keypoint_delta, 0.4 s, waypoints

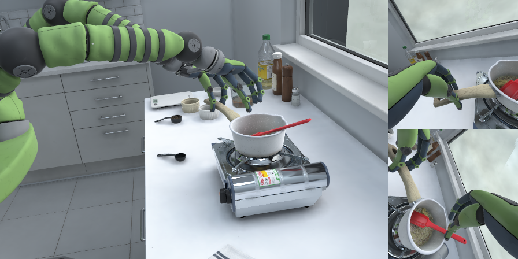R 125 372 981, 47 87 -18, 62 -18 77, 32, tips 15 17 147, 23 64 144, 6 64 144. L 31 435 1161, 28 95 -13, -77 13 -63, 28, tips 15 -20 147, 23 -62 143, 6 -63 143. Camera 642, -4 41 91, 100 10 0

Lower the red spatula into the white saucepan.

R426441442497502498502500504t500501500i500500501m500500500 L500500500511498509489502491t501490501i499506498m500504499
